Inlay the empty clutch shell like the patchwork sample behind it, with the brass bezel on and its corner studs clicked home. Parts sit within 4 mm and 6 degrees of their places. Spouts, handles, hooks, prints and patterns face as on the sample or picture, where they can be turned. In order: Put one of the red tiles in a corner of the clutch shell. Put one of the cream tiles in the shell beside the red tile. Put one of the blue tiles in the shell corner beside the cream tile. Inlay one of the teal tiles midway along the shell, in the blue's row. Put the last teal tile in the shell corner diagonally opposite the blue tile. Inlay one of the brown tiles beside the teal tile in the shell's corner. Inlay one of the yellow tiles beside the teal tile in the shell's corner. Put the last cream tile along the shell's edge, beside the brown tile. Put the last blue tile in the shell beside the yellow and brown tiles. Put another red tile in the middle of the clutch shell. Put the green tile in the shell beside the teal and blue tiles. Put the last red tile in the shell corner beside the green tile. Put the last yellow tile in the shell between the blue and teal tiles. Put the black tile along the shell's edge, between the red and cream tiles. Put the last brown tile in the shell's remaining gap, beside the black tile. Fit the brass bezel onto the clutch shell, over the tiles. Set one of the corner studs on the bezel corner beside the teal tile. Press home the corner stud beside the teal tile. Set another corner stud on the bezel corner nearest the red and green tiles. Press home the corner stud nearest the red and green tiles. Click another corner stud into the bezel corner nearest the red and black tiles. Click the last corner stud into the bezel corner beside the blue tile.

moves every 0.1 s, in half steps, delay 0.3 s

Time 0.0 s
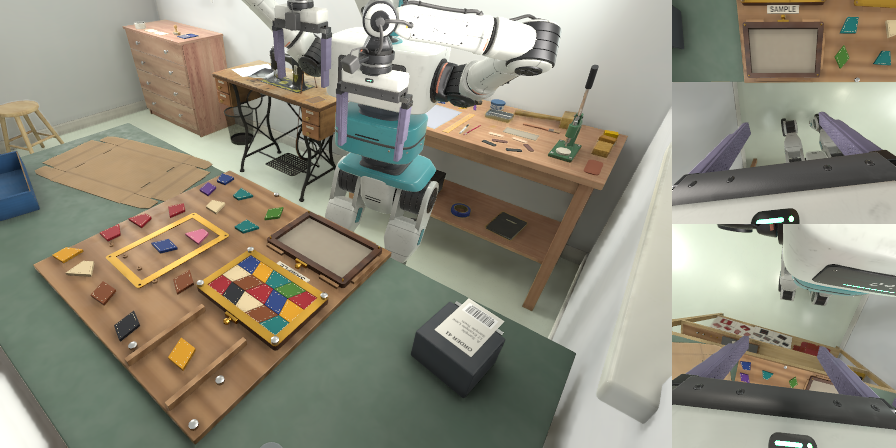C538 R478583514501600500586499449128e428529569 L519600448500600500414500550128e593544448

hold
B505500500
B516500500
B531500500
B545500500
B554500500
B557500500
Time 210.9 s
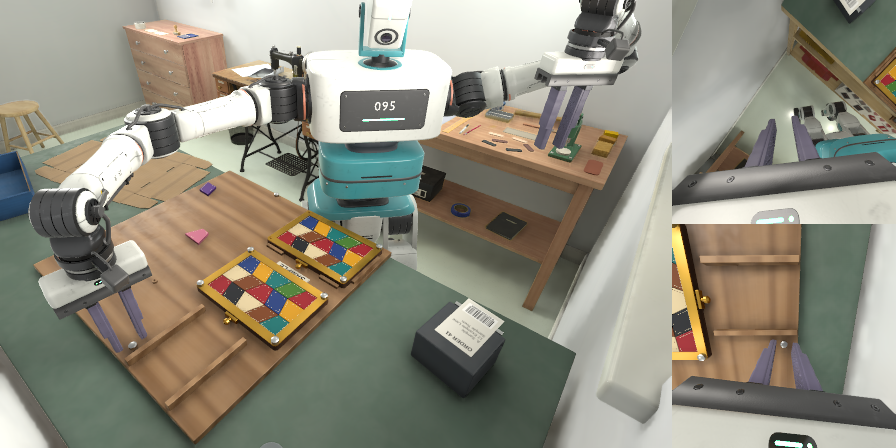C538 R414640349500600500426500432029e412580424 L608586430500600500401500486029e653553480

R501516499
R500510500
hold
R500500500
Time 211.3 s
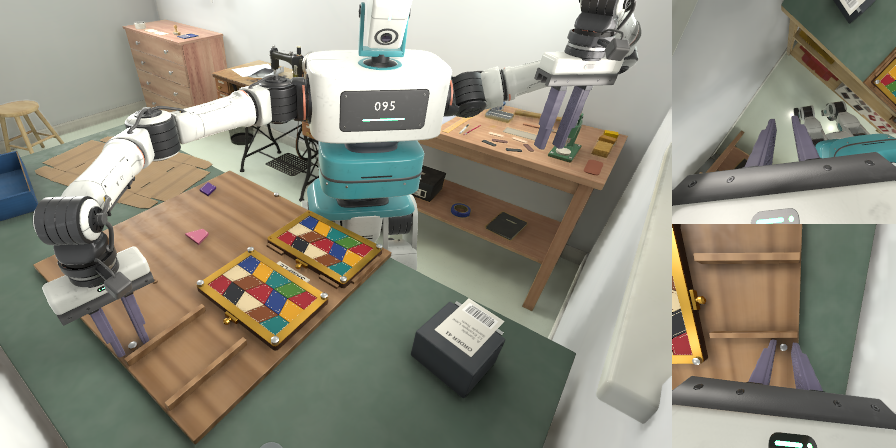C538 R414644349500600500426500432029e412581423 L608586430500600500401500486029e653553480

R500500500500500500471
hold
R500500500
hold
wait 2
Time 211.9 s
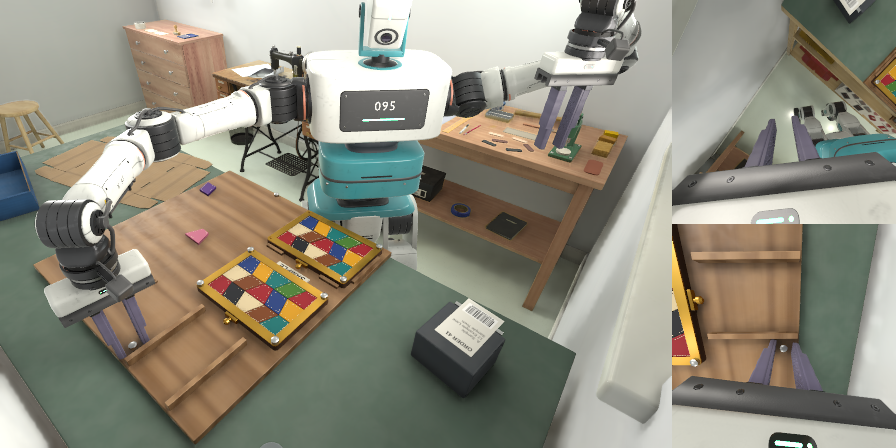C538 R414645349500600500426500432029e412582423 L608586430500600500401500486029e653553480

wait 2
R503480503
R509460511
R526452539
R545458571
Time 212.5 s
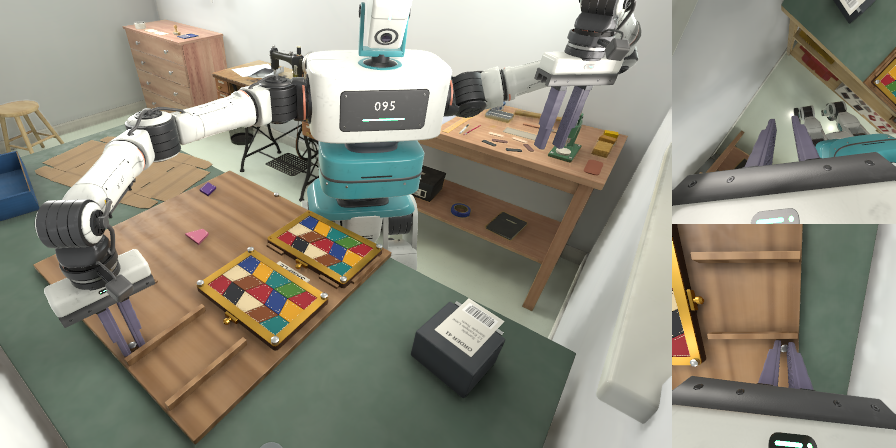C538 R414645349500600500426500432013e412582423 L608586430500600500401500486029e653553480

R558474592
R565490599
R568498602
R568500602
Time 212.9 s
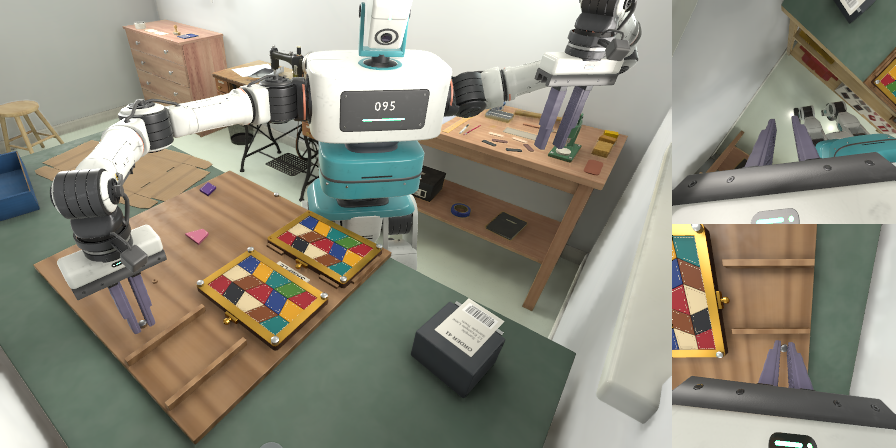C538 R420636357499600499426499432013e406579430 L608586430500600500401500486029e653553480

R568502602
R568502602
R570502603e485494530
R568500602501500499500
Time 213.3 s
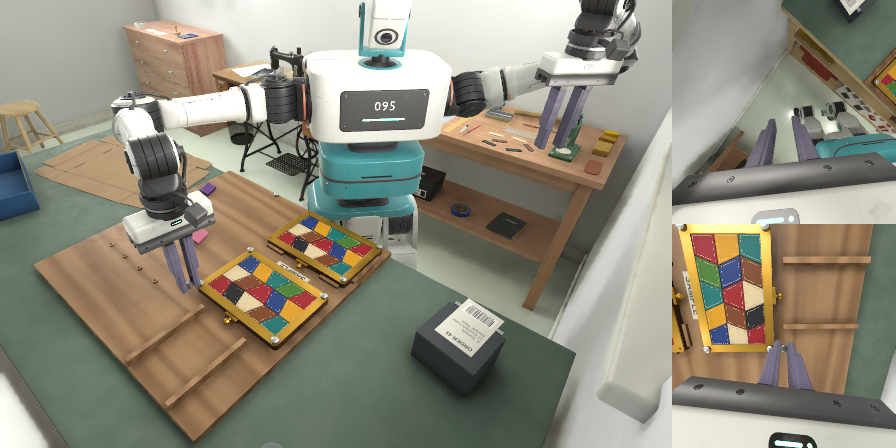C538 R437634380499600499426499432013e396581444 L608586430500600500401500486029e653553480

R568500602
R567504598
R558508584
R546512567
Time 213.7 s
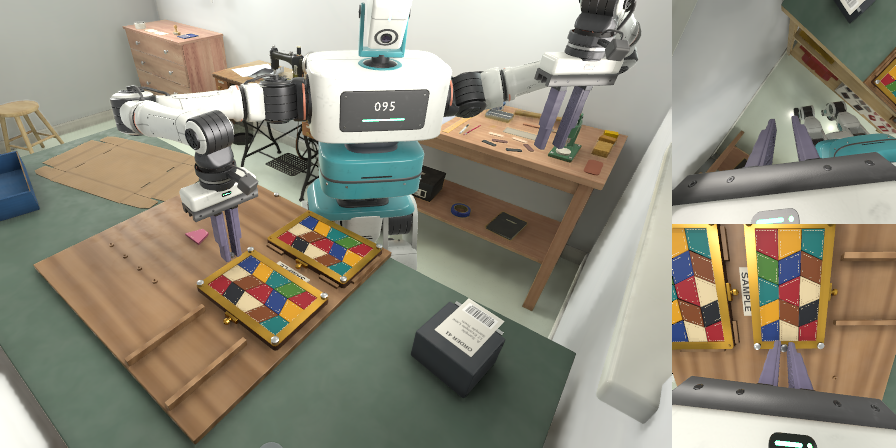C538 R452634402499600499427499432013e394580449 L608586430500600500401500486029e653553480

R529516545
R515520522
hold
R501504501
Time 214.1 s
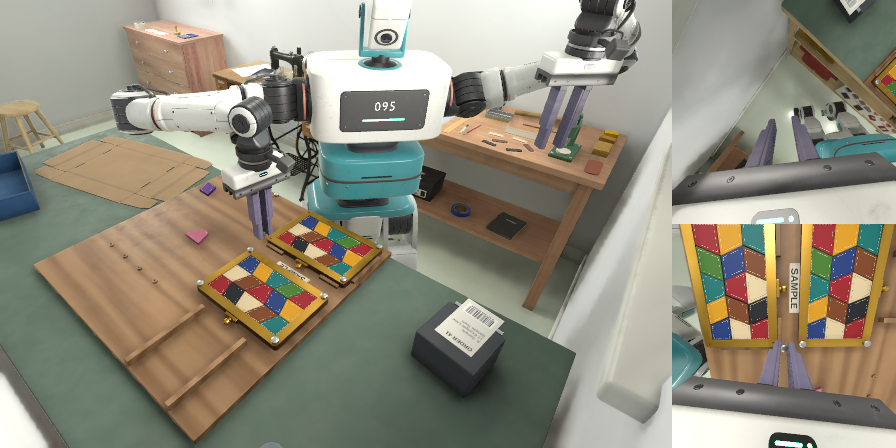C538 R463636418500600499427499432013e395580447 L608586430500600500401500486029e653553480

hold
hold
hold
hold
hold
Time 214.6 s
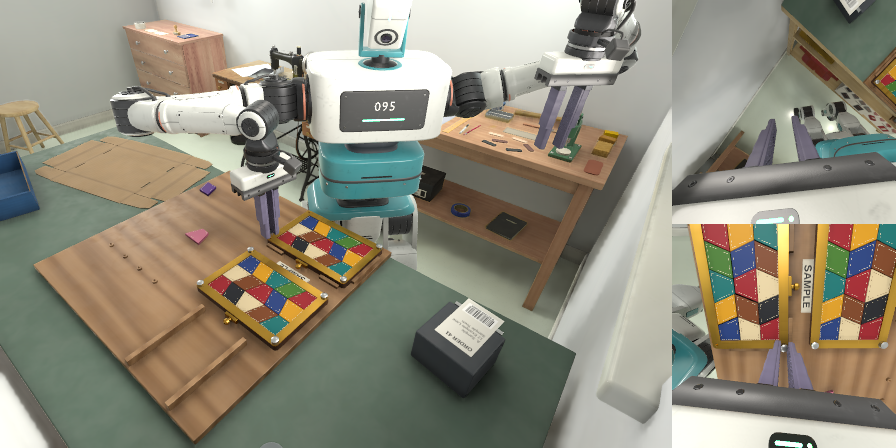C538 R464639420500600500426500432013e395580447 L608586430500600500401500486029e653553480

R503502497
R504506496
R503508497
R500508500
R499510501
R500510500
R500514500
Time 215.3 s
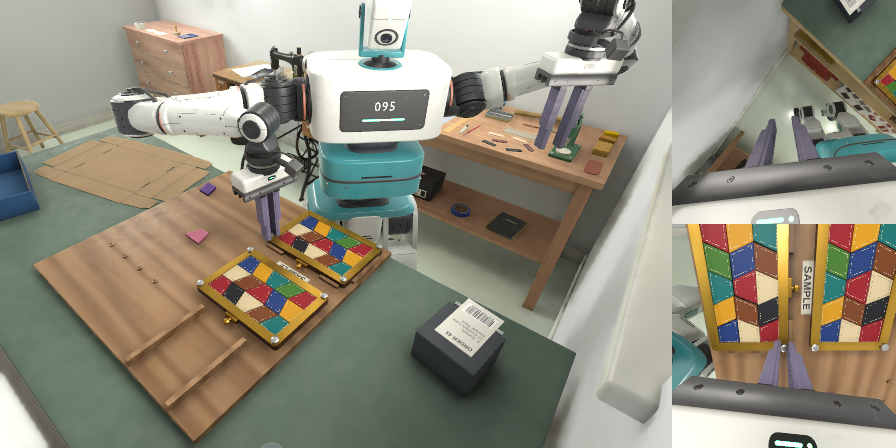C538 R465640419500600500426500432013e395580446 L608586430500600500401500486029e653553480

R500522500
R500522500
hold
hold
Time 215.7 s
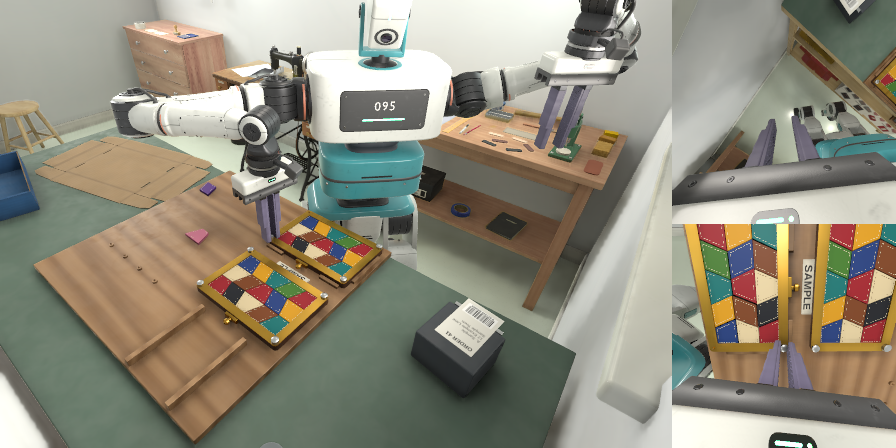C538 R465641419500600499426500432013e395581447 L608586431500600500401500486029e653553480

R500512500
R500504500
R500500500
R500496500
hold
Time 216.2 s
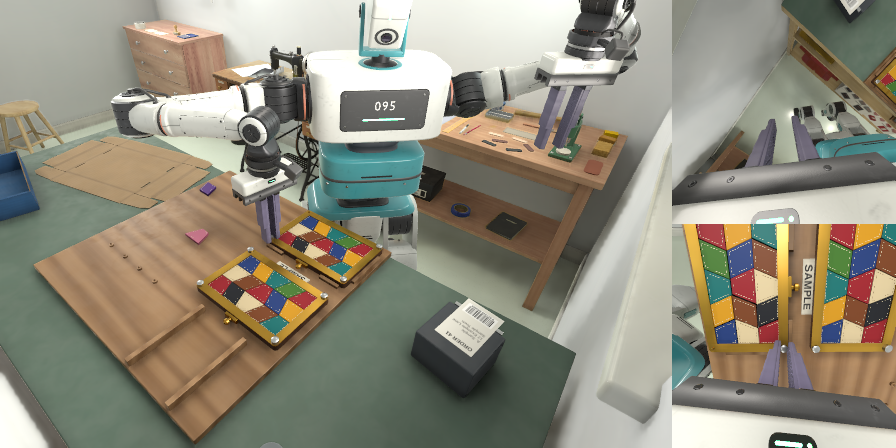C538 R465641419500600500426500432013e395581447 L608586431500600500401500486029e653553480

R500498500500500500513
hold
hold
hold
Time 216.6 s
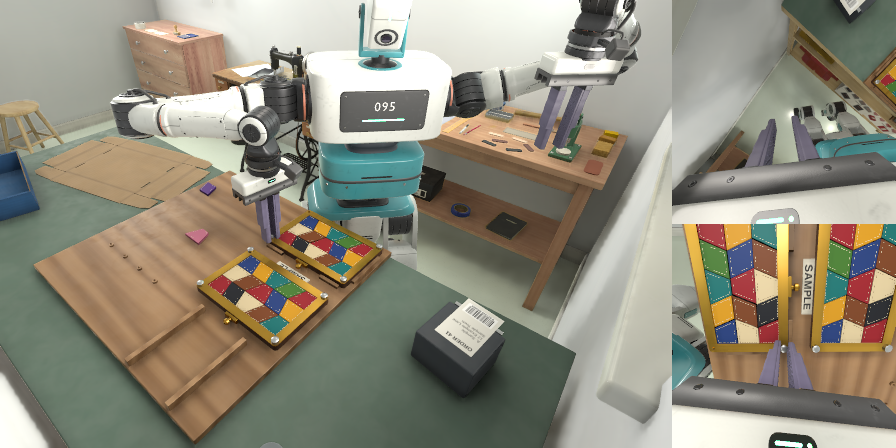C538 R465641419500600500426500432013e395581447 L608586430500600500401500486029e653553480

hold
hold
R506484500
R516466501
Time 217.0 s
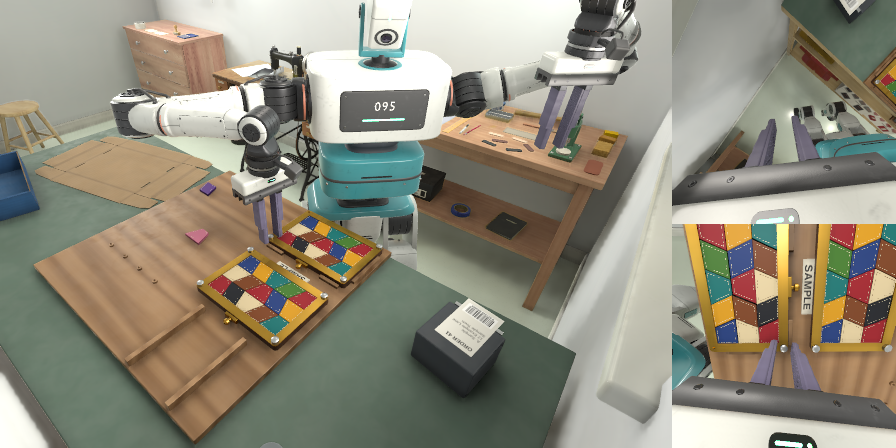C538 R465641419500600500426500432026e395581447 L608586430500600500401500486029e653553480

R548464502500500500503
R581472503e564468414
R603482502e582464401
R612492502
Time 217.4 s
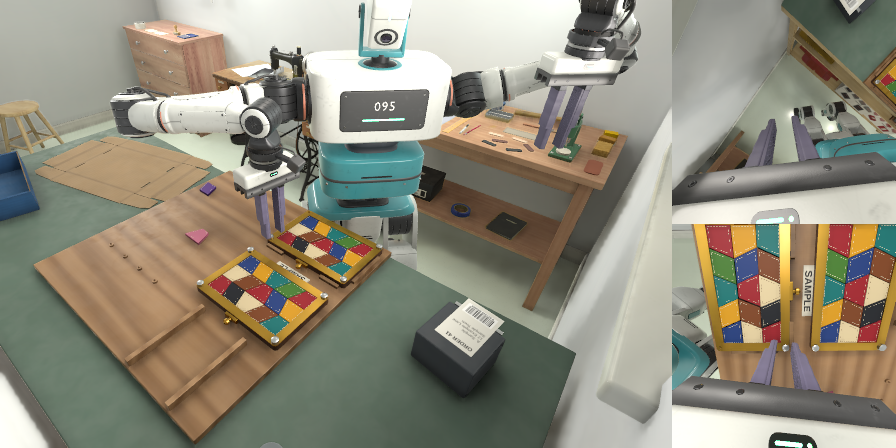C538 R467636420500600500426500432026e396580445 L608586431500600500401500486029e653553480

R612500505
R608500504
R595500503
R576500504
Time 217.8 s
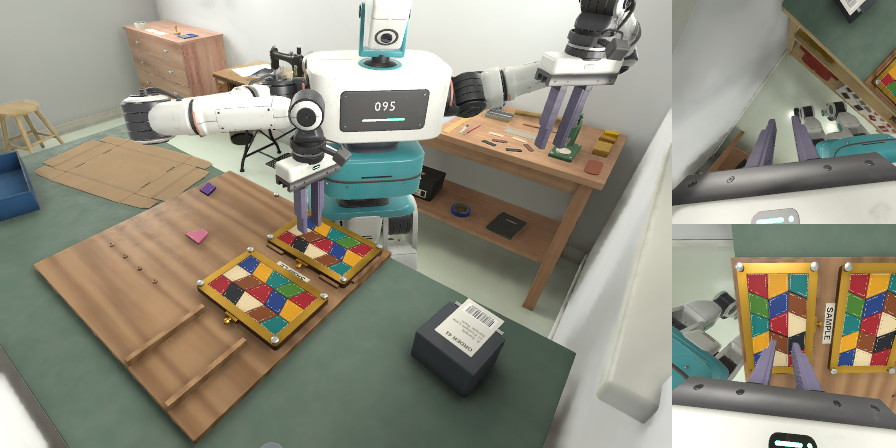C538 R490633420500600500426500432029e412573424 L608586430500600500401500486029e653553480

R551502502
R530502501
R514500500
hold
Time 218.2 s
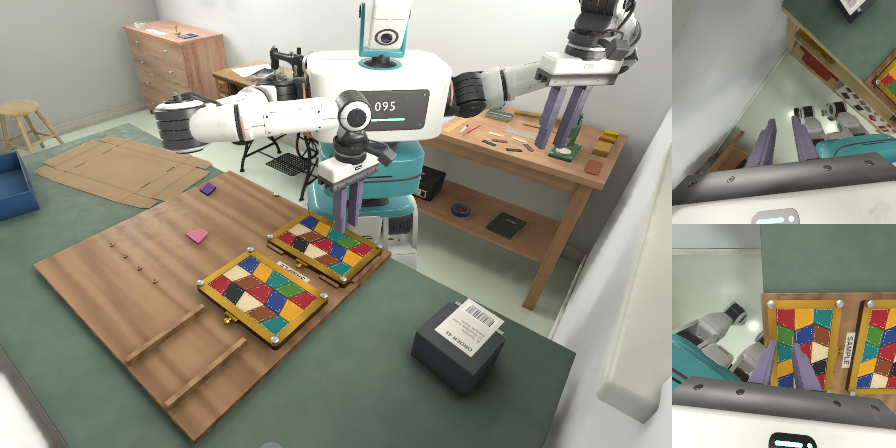C538 R508633420500600500426500432029e433571411 L608586430500600500401500486029e653553480

hold
R500500500
hold
B500500493
B500500484
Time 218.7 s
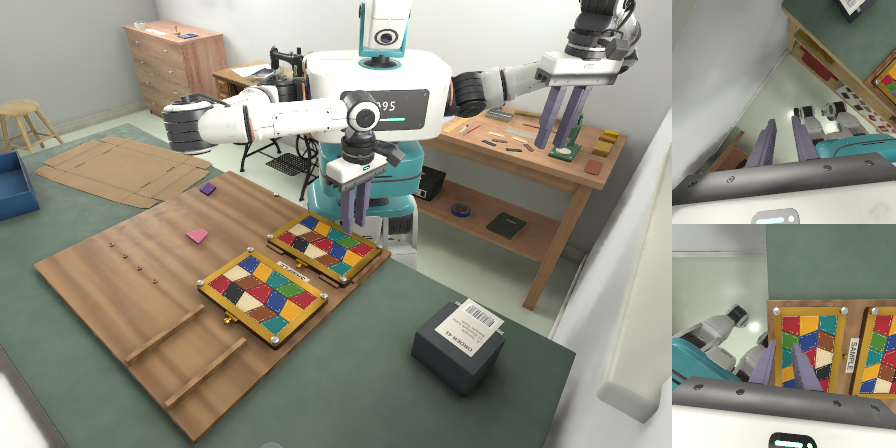C538 R511633420500600500426500432029e437570410 L608586430500600500401500486029e653553480

B500500482
B500500489
B499500491
B497500484
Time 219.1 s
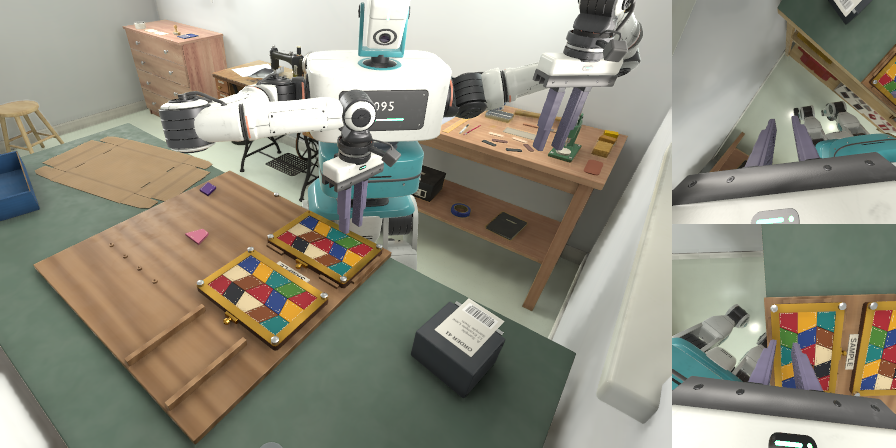C538 R509633421500600500424500434029e435570411 L606586428500600500401500489029e652553477

B495500471
B494500459
R497500500 L499500499 B492500449
L499500499 B491501441
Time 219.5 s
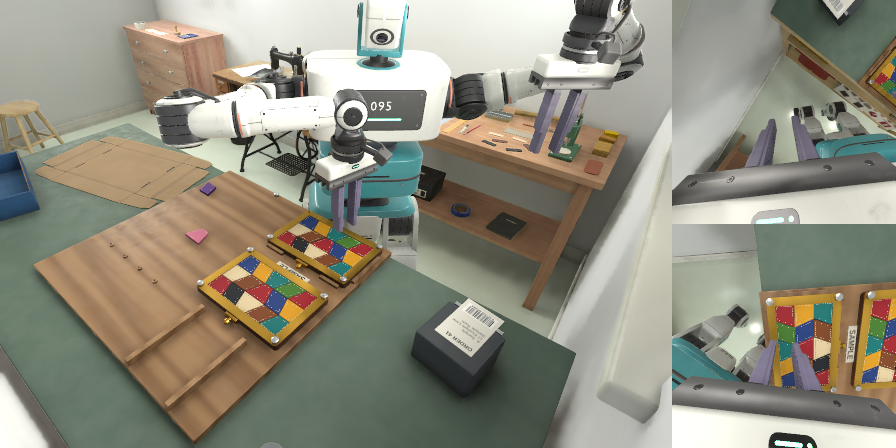C538 R505633422500600500422500438029e431570416 L603586425500600500400500494029e651553472

B490501434
B489501429
R500500500500502500500 L499500499 B488501425
B488501423
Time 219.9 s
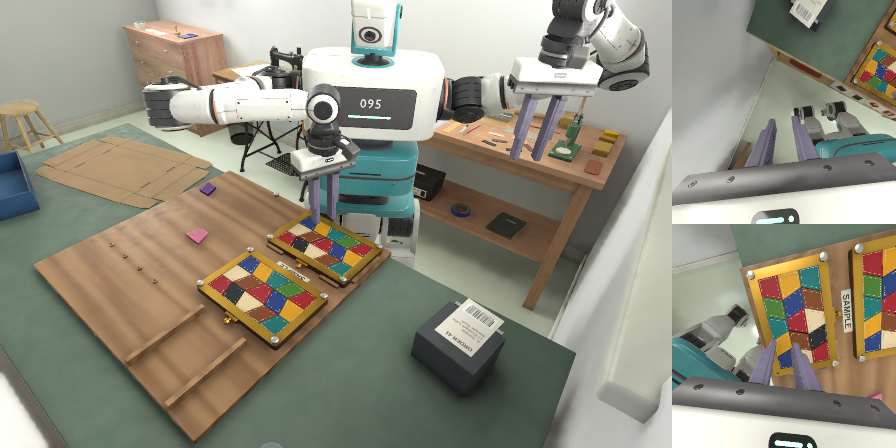C538 R492633429500600500413500451029e419570433 L589586417500600500400500510029e645553457

B488501423
B489501424
B489500428
B490500434
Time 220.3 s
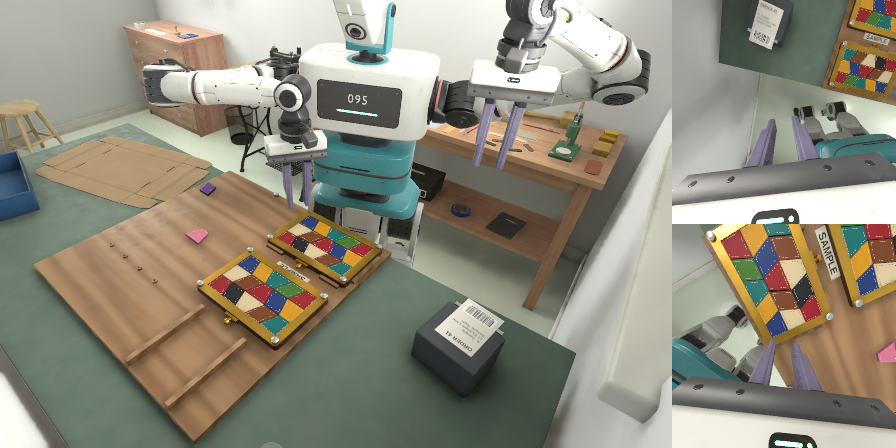C538 R477633443500600500404500473029e407570463 L568586409500600500405500532029e632553435

B491501441
B492501449
L503500500 B494500459
B495500469
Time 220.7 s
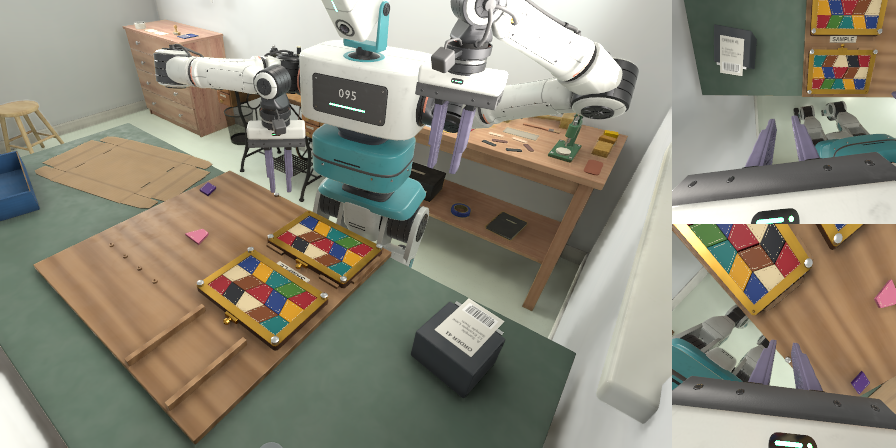C538 R465633459500600500400500494029e401570494 L547586406500600500414500551029e615553418

B497500481
R501500499 B499500492
R503500497501498501500 L504502499
L501502499
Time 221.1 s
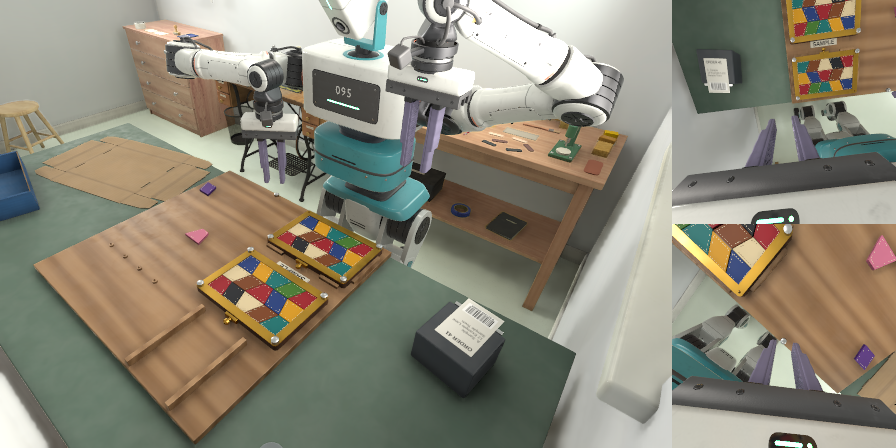C538 R461633469500600500400500506029e401570513 L536586406500600500421500561029e603553409

R500500500500500500500
hold
hold
hold
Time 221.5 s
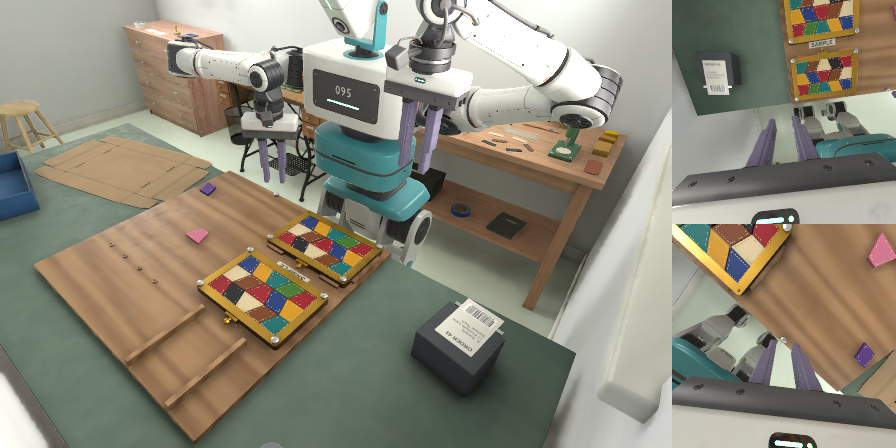C538 R461633469500600500400500506029e402570514 L536586406500600500421500562029e602553409

R501518499
R503534500500498500500
R503534500
R501526499
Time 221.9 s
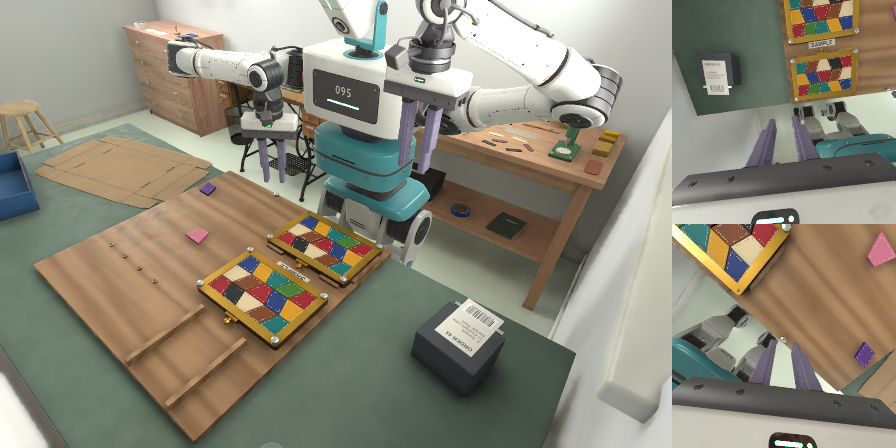C538 R461633469500600500400500506029e401570515 L536586406500600500421500562029e602553409

R500514500
R500504500
hold
hold
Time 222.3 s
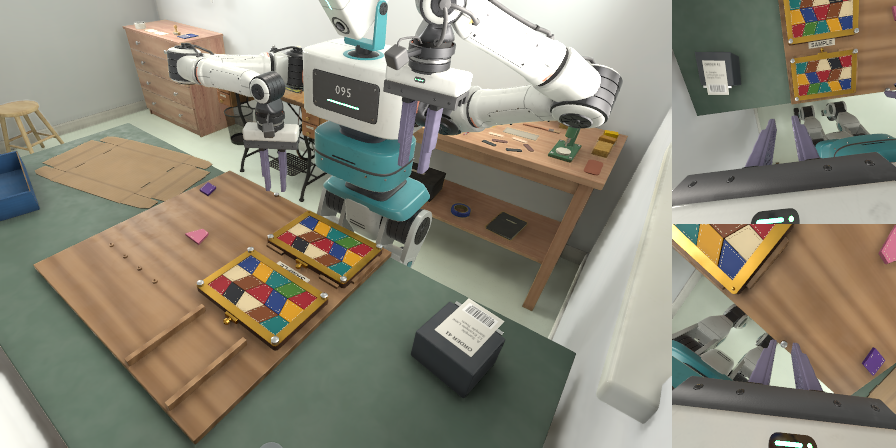C538 R461640468500600500400500505029e401574514 L536586406500600500421500562029e602553409

hold
R500510500
R500520500
R500522500
R500516500
R500508500
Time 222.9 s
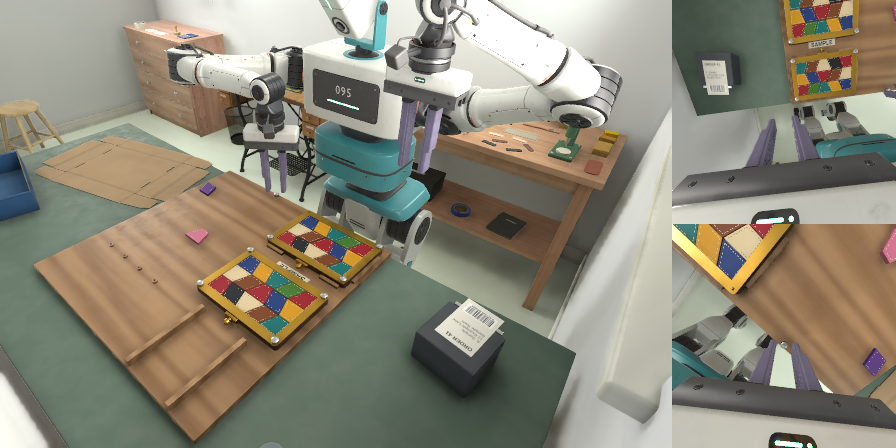C538 R461642469500600500400500505029e401575513 L536586406500600500421500562029e602553409

hold
hold
R500500500500500500471
hold
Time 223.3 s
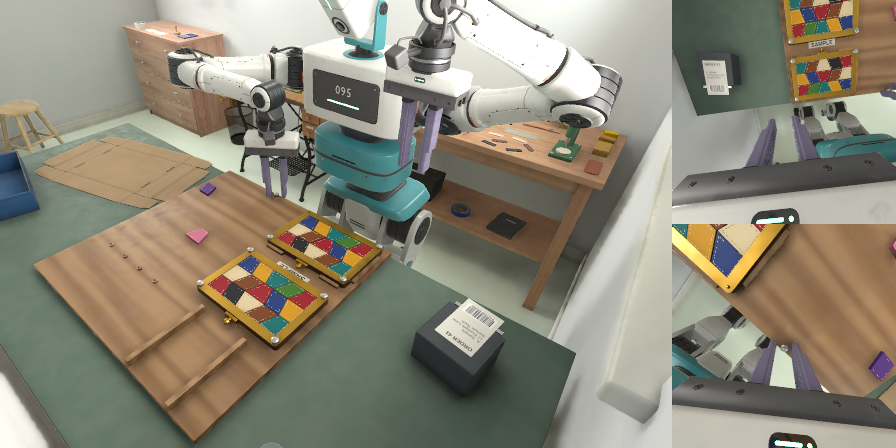C538 R461645468500600500400500505029e401577513 L536586406500600500421500562029e602553409

hold
hold
hold
hold
hold
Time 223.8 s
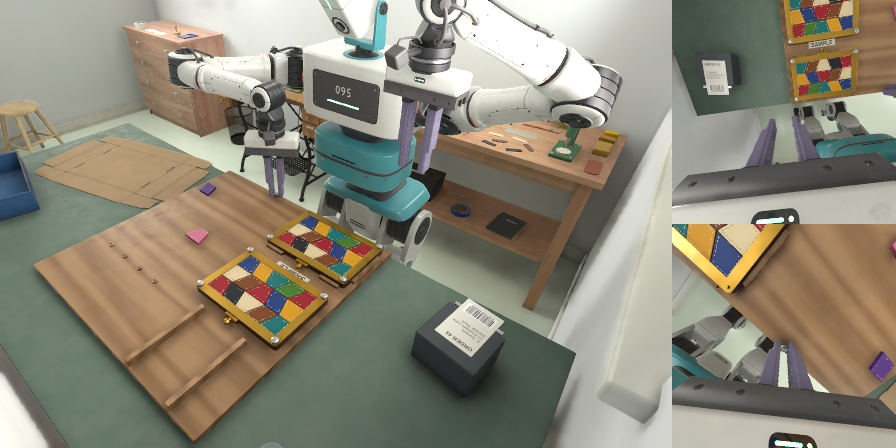C538 R461645468500600500400500505013e401577513 L536586406500600500421500562029e602553409

hold
R503480497
R508462491
R533454468
R558460445
R575474428
R581492425
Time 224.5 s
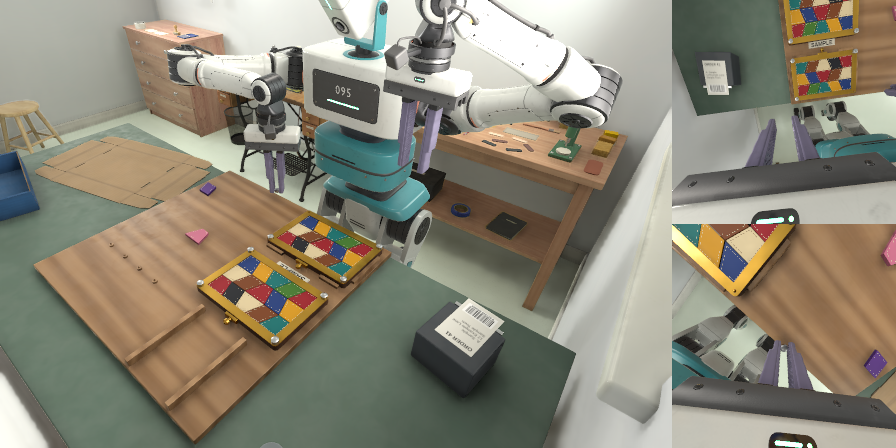C538 R463639467500600500400500505013e402574512 L535586406500600500421500562029e602553409

R571504432
R556512445
R535518467
R517520486
